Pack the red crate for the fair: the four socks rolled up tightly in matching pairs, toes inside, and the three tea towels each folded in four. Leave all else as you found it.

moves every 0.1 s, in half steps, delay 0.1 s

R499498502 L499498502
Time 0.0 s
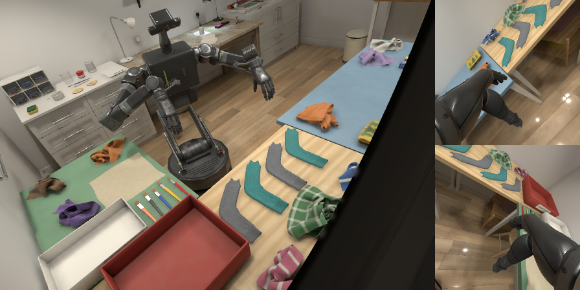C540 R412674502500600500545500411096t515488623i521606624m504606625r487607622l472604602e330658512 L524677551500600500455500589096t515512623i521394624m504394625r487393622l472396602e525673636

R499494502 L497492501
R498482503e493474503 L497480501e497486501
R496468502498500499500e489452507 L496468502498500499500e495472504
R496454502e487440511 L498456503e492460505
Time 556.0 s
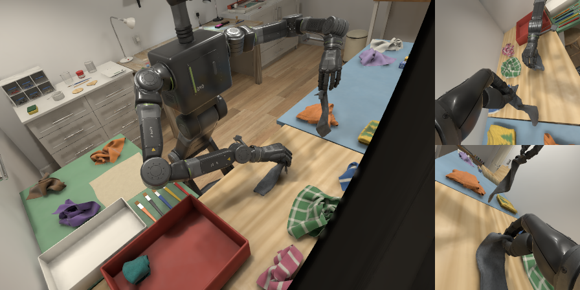C540 R530689432544589512586454523001t516543622i521559626m504558625r488554622l472556610e417644389 L577634471497600492538509592000t515455624i525453625m505451626r487453622l472451610e568601568

R508510507508500467500
R501512505510500468500
R495520501508500472500
R488530497506502478500
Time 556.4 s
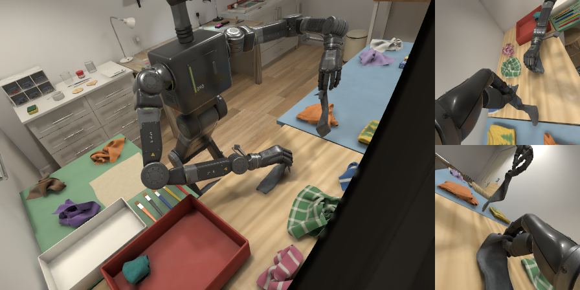C540 R533691434564575518572434520001t516543622i521559626m504558625r488554622l472555610e412655399 L577634471497600492538509592000t515455624i525453625m505451626r487453622l472451610e568601568

R483528494503502488500
R481520493
R481512493499500502500
R483508494500500504500
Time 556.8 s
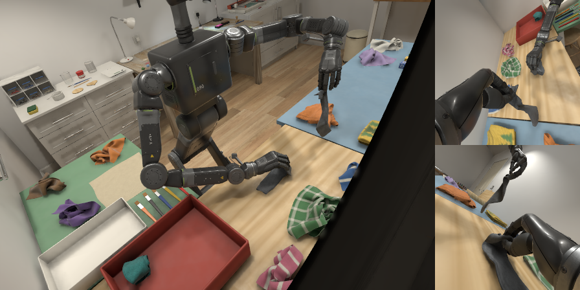C540 R530696433571568519565426518000t516543622i521559626m504558625r488554622l472555610e408660404 L577634471497600492538509592000t515455624i525453625m505451626r487453622l472451610e568601568

R486502496
hold
hold
R500498500499500502500
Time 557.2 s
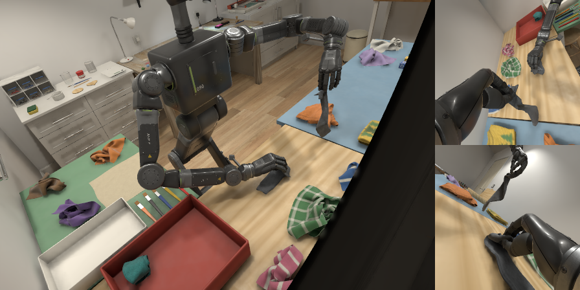C540 R528698432570569518567428518001t516543622i521559626m504558625r488554622l472555610e406659404 L577634471497600492539509592000t515455624i525453625m505451626r487453622l472451610e568601568

R505498503499500506500
R512498507498500508500
R522498511496500514500
R528498512496500519500
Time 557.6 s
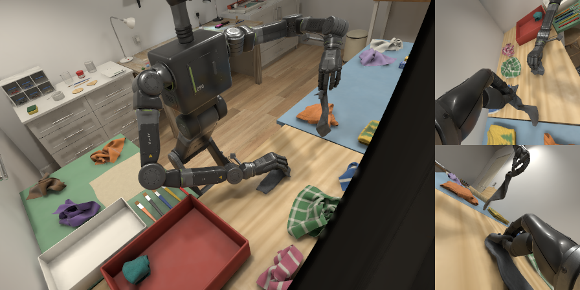C540 R529698433567572518569430519001t516543622i521559626m504558625r488554622l472555610e407658403 L577634471497600492538509592000t515455624i525453625m505451626r487453622l472451610e568601568

R533500515494500522500
R532502517493500526500
R528502515492500528500
R524502510492500528500
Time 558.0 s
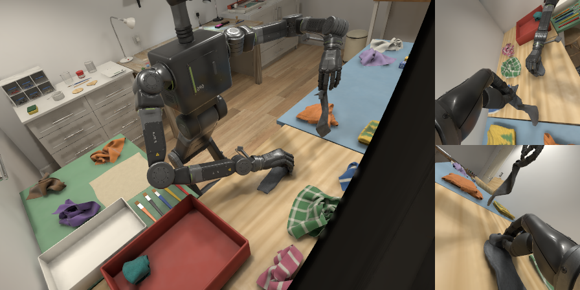C540 R535699436555582515580443521001t516543622i521559626m504558625r488553622l472555610e418655400 L577634471497600492538509592000t515455624i525453625m505451626r487453622l472451610e568601568

R516502508494500522500i500492497
R511502504495500516500
R505502503t500504499i500494498m500499499r500502500l500502500e524484491
Rt500496501i500499499m500501500r500506500l500506500e510490495
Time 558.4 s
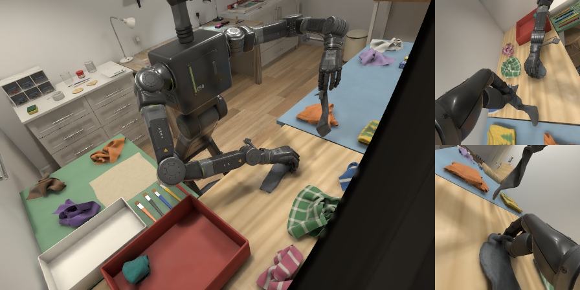C540 R539700438540591511588458523001t516543622i521559625m504558625r488554622l472555610e428650396 L577634471497600492538509592000t515455624i525453625m505451626r487453622l472451610e568601568

R497496501t499490502i500502500m500503501r500508500l499508500
Rt499489502i500503500m500503501l500506500
Rl500504500
R498498499499500502500i500502500m500502500r500502500
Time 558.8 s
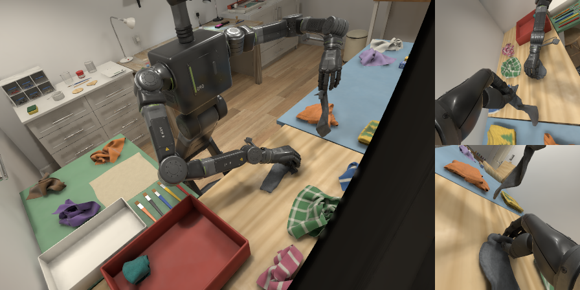C540 R539700438540591510588459523010t515535624i521560625m504560625r488561622l472562610e429649395 L577634471497600492539509592000t515455624i525453625m505451626r487453622l472451610e568601568

R500498500499500506500t500497500i500503500m500503500r500503500l500504500
R503496502498500511500t500498500i500502500m500502500r500502500l500502500
R504496500497500512500t500495500i500505500m500505500r500505500l500505500
R504496500496500514500t500498500i500502500m500502500r500502500l500502500
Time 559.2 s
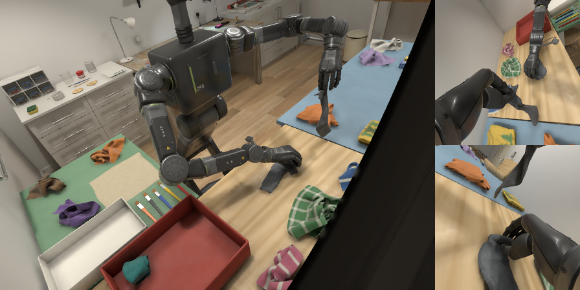C540 R540700438536593510590463524018t515530624i521563625m504563626r488564622l472566610e432647394 L577634471497600492538509592000t515455624i525453625m505451626r487453622l472451610e568601568

R503494502496500514500t500494500i500506500m500506500r500506500l500506500
R503494502496500514500t500498500i500502500m500502500r500502500l500502500
R502496501496500514500t500493500i500507500m500507500r500507500l500507500
R502496501496500514500t500498500i500501500m500501500r500501500l500501500
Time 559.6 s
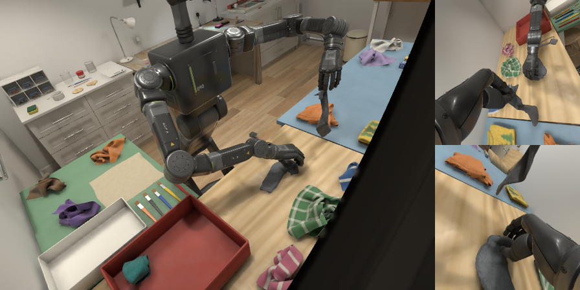C540 R541700438526596507593473525027t515526624i521568625m504568626r487569622l472571610e438642393 L577634471497600492538509592000t515455624i525453625m505451626r487453622l472451610e568601568

R503494502494500513500t500493500i500506500m500506500r500506500l500506500
R504494500496500511500t501498500i500501500m500501500r500501500l501501500
R504494500497500512500t501493500i500507500m500507500r500507500l501507500
R504496500496500514500t500499500i500501500m500502500r500502500l500501499
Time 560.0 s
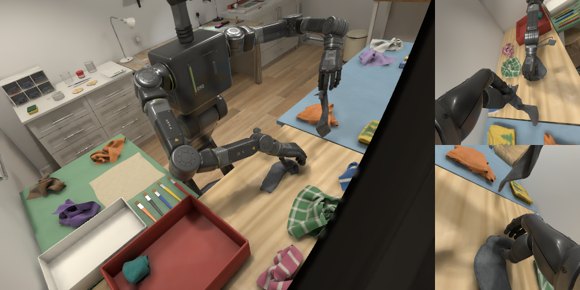C540 R541699439516599504595483525037t515521624i521573625m504573626r487573622l472576610e443638392 L577634471497600492538509592000t515455624i525453625m505451626r487453622l472451610e568601568

R503496502496500514500t500494500i500506500m500507500r500507500l500506499
R503494502497500512500t500493500i500507500m500507500r500507500l500507500
R499488502498500508500r500506500l501505500
R497482501497500505500l500503500
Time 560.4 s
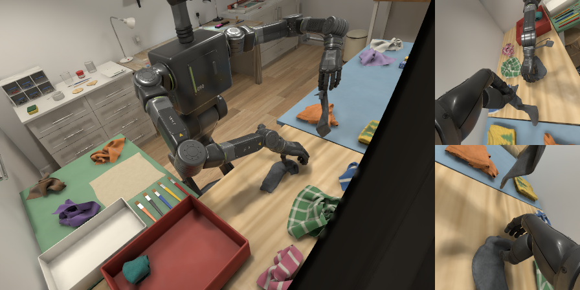C540 R542699439506600502596493525049t515515625i521579625m504579626r487580622l472582609e449634393 L577634471497600492538509592000t515455624i525453625m505451626r487453622l472451610e568601568

R497474501500500504500
R500466500500500504500
R500464500
R498466499498500503500
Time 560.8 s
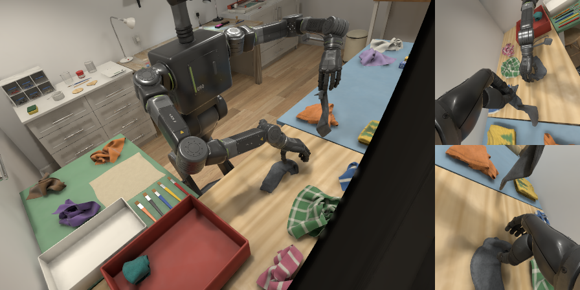C540 R542694439503600501597497526056t515511624i522583625m504583626r487583622l473584609e451630392 L577634471497600492538509592000t515455624i525453625m505451626r487453622l472451610e568601568

R498474499
R497480501501498503500
R497488501
hold
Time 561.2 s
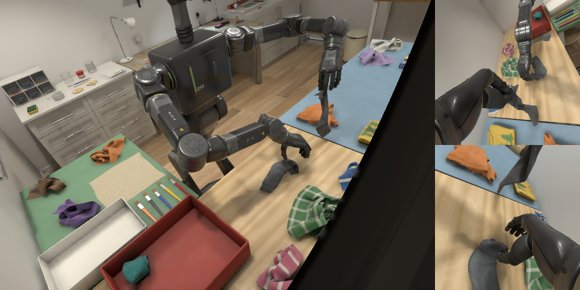C540 R542689439500600500597500526056t515511624i522583625m504583626r487583622l472584609e452627391 L577634471497600492538509592000t515455624i525453625m505451626r487453622l472451610e568601568

hold
hold
R484490488 L490496494501506498500
R467480473 L480494486501512498500
R449470457e452474464 L471492478501518498500
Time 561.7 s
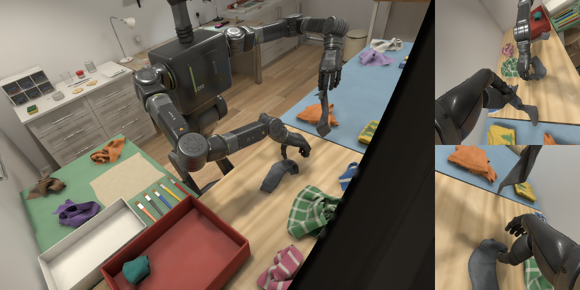C540 R541688438500600500596500526056t515511624i522583625m504583626r487583622l472584609e451626390 L577634471497600492540508591000t515455624i525453625m505451626r487453622l472451610e569601568

R436466447e438470460 L465492472502522497500
R426460441e424464459 L460492469503526495500
R420458438 L457490467503530495500
R419460437 L457492467502530497500
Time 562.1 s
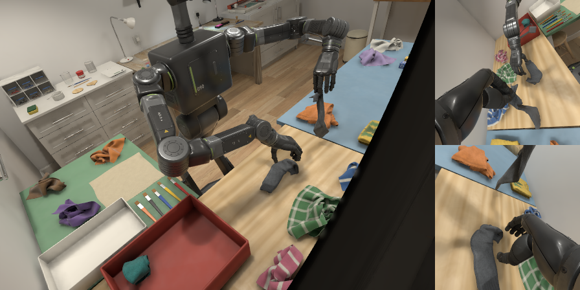C540 R529681427500600500597499526056t515511624i522583625m504583626r487583622l472585609e438620382 L570633465498600494554506584000t515455624i525453625m505451626r487453622l472451610e572603560

R416462438499500502500 L457492467504530498500
R416462438 L457492467504530498500
R416464438 L455492466502530497500
R416468438e400462496 L455494466503530495500
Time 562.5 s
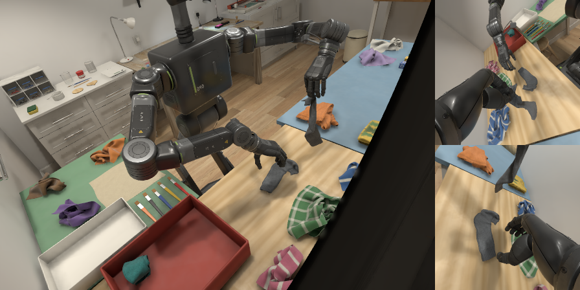C540 R512673414500600500597500526056t515511624i522583625m504583626r487583622l472585609e417613376 L562632458499600497571503570000t515455624i525453625m505451626r487453622l472451610e575604548

R413470438 L456494464503530495500
R413472438 L458494465502528497500
R413472438 L457496467502530497500e501492436
R415474440 L459496468502530497500
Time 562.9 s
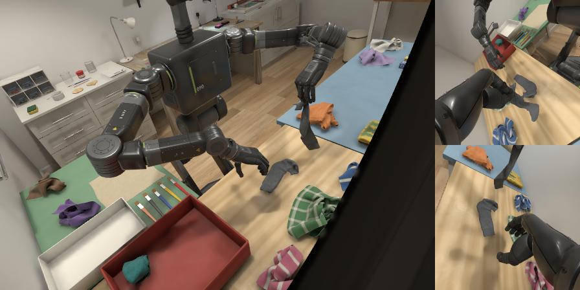C540 R494667401500600500597500526056t515511624i522583625m504583626r487583622l472584609e395606377 L553631450502600499585499553000t514454623i525454624m505451626r487453622l472451610e576604534

R414478441 L459494468502528497500
R411480442 L457496467503528495500
R410478444 L457496467503530495500
R410480444 L459498468502530497500
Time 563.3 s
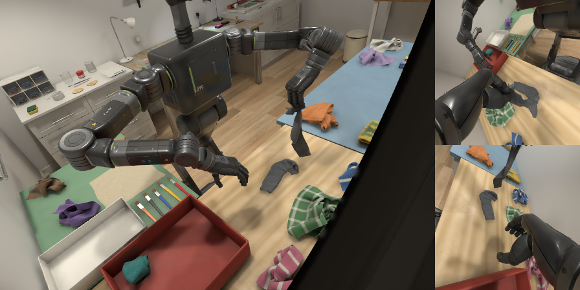C540 R475662387501600500597499526056t515511624i522583625m504583626r487583622l472584609e376602384 L544631443505600500594495533000t515454623i525454624m505451626r487453622l472451610e576603520

R409482445 L459498468502530497500
R408482447 L459498468502530497500
R408484447 L459498468499530497500
R413486450 L459498471497530498500
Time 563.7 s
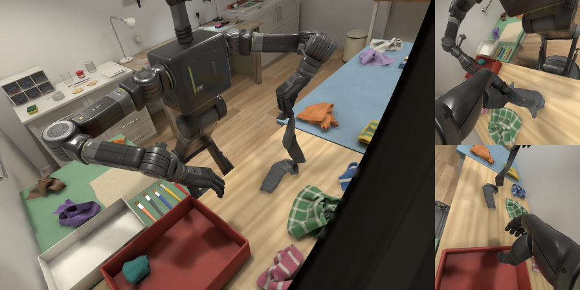C540 R456658375501600500597499526056t515511624i522583625m504583626r487583622l472584609e361599393 L535631436508600501599492511000t515454623i525454624m505451626r487453622l472451610e572602506

R424488459 L459498471498530496500e476488443
R440490468 L460500469498530496500e473486444
R458494477 L460500469499530497500
R478496489 L460500469498530499500
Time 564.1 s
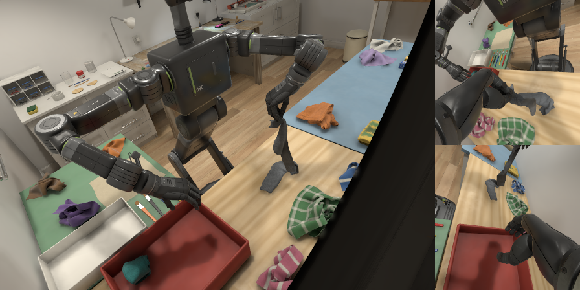C540 R439656366501600500596499526056t515511624i522583625m504583626r487583622l472584609e354597400 L526631428510600498599490489000t515454623i525454624m505452626r487453622l472451610e567601494

R494498499 L460502469498528499500
L459502468498528496500e460480443
L460500469498530496500e459466447
L460500469498530496500e455474447
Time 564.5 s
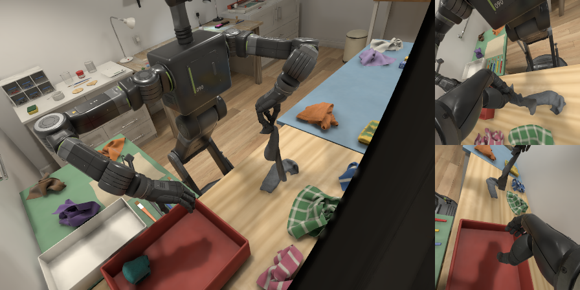C540 R436656364500600500596500526056t515511624i522583625m504583626r487583622l472584609e353596401 L518631421510599495594489468000t515453623i525454624m505452626r487453622l472451610e559599482

L460502469498530499500e450486447
L459502468498530499500e449480453
L460502469498530496500e447472456
L459502468498530496500e441468455
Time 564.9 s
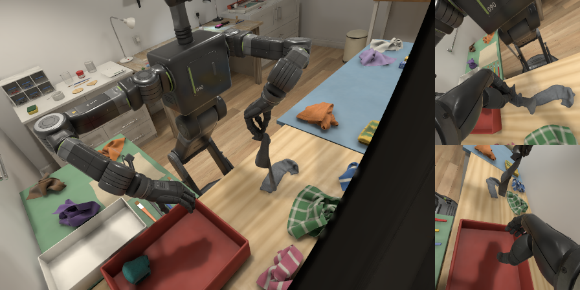C540 R436656364500600500596500526056t515511624i522583625m504583626r487583622l472585609e353596401 L509632413510599492584487448000t515453623i525454624m505452625r487453622l472451610e549594471

L459504468498528496500e438472460
L459504468497530498500e431472456
L460504469497530498500e429474462
L463502473499526497500
